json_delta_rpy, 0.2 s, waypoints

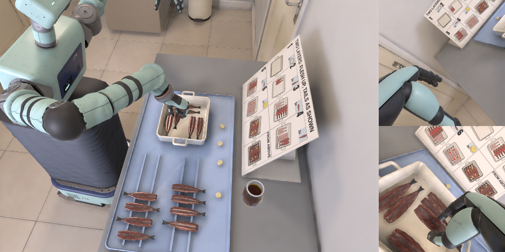R 560 -76 67, -13 -1 -99, 99 7 -13, 12, tips 13 22 104, 13 56 105, 5 37 58. L 434 323 225, 0 0 -100, -100 0 0, 81, tips 13 10 103, 18 -89 104, 3 -90 105. Base. Camera 725 -654 827, -12 58 -81, 98 20 0

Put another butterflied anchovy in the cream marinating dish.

{"right": {"position": {"x": -2.0, "y": -0.8, "z": -13.0}, "rotation": {"roll": -0.3, "pitch": 0.2, "yaw": -0.1}, "grip": 0.00, "thumb": {"thumb_x": 0.1, "thumb_y": 3.6, "thumb_z": -0.7}, "index": {"index_x": 0.1, "index_y": -3.2, "index_z": -0.8}, "middle": {"middle_x": 0.0, "middle_y": 0.0, "middle_z": -0.1}}, "left": {"position": {"x": 0.1, "y": 0.3, "z": -0.1}}, "base": {"forward": 0.1, "left": 0.9, "turn_left": -0.1}}
